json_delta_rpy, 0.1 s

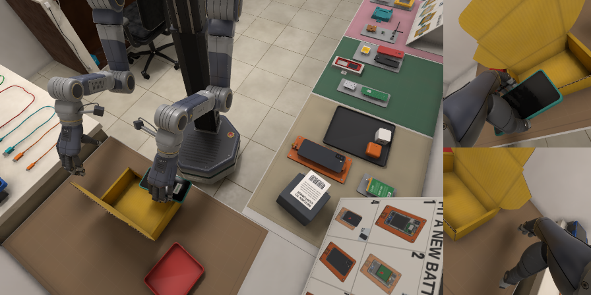R 571 -156 966, 0 0 -100, 100 0 0, 96, tips 15 -12 123, 21 106 124, 4 106 125, -13 107 122, -28 104 102. L 599 131 957, -1 0 -100, -99 15 0, 70, tips 15 -6 124, 21 -91 125, 4 -91 125, -12 -91 122, -28 -88 109. Base. Camera 809 401 1639, -48 -16 -86, -24 97 -5

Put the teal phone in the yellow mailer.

{"left": {"position": {"x": 11.7, "y": -18.3, "z": -3.5}, "rotation": {"roll": 0.1, "pitch": 0.0, "yaw": -2.0}, "grip": 0.58}}
